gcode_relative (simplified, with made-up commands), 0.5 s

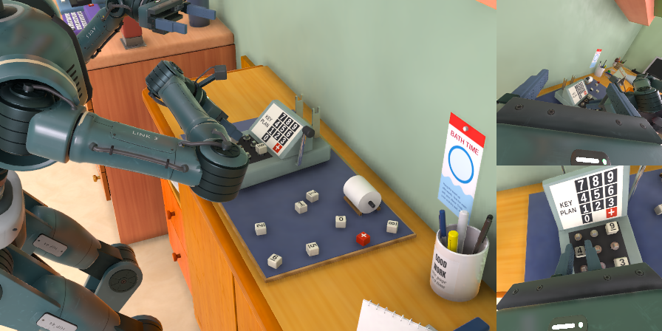R 443 -9 848, 65 9 -75, 15 -99 1, 22. L 427 172 1039, 68 -73 -7, -73 -68 7, 110. Base. Camera 127 -1144 1524, 25 80 -55, 95 -32 -4

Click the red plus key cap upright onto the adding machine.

T1 G91 G1 X18.2 Y-48.5 Z17.4 A0.0 B0.0 C1.4 S30.0
